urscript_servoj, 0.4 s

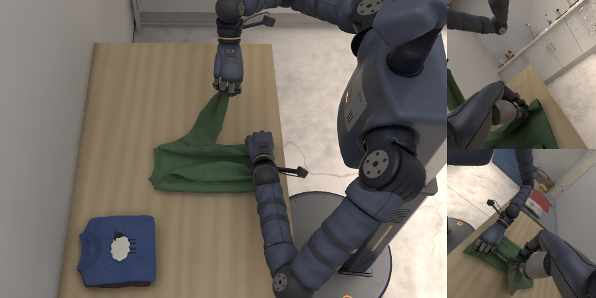R joints 58 45 -48 117 98 -84 -33, 412 -110 246, 0 0 -100, -13 99 0, 0, tips 15 37 125, 19 53 126, 6 51 127, -13 47 122, -28 49 109. L joints 36 37 -85 115 50 -20 -12, 308 -74 31, 5 -45 -89, -10 89 -45, 0, tips 16 -44 125, 22 -57 127, 2 -47 126, -13 -47 121, -28 -49 109. Torso joints 732. Base. Camera 407 780 1327, 1 -54 -84, -100 -9 4
servoj([1.0108, 0.7861, -0.8396, 2.0371, 1.7132, -1.4715, -0.5771]) # right
rq_move(255) # right
set_thumb([0.015, 0.037, 0.125]) # right
set_index([0.019, 0.053, 0.126]) # right
set_middle([0.006, 0.051, 0.127]) # right
set_ring([-0.013, 0.047, 0.122]) # right
set_little([-0.028, 0.049, 0.109]) # right
servoj([0.6347, 0.6428, -1.4910, 2.0077, 0.8701, -0.3411, -0.2015]) # left
rq_move(255) # left
set_thumb([0.016, -0.044, 0.125]) # left
set_index([0.022, -0.057, 0.127]) # left
set_middle([0.002, -0.047, 0.126]) # left
set_ring([-0.013, -0.047, 0.121]) # left
set_little([-0.028, -0.049, 0.109]) # left
set_torso([0.732])
set_base([0.000, 0.000, 0.0000])

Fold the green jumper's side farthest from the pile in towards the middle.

servoj([0.9712, 0.8574, -0.8058, 1.9750, 1.8146, -1.5480, -0.8232]) # right
set_thumb([0.018, 0.067, 0.112]) # right
set_index([0.019, 0.037, 0.120]) # right
set_middle([0.005, 0.040, 0.121]) # right
set_ring([-0.013, 0.048, 0.122]) # right
servoj([0.6291, 0.6355, -1.4827, 2.0080, 0.8579, -0.3566, -0.1937]) # left
set_thumb([0.018, -0.074, 0.112]) # left
set_index([0.020, -0.037, 0.119]) # left
set_middle([0.005, -0.039, 0.122]) # left
set_little([-0.028, -0.050, 0.109]) # left
set_base([0.000, 0.000, 0.0002])
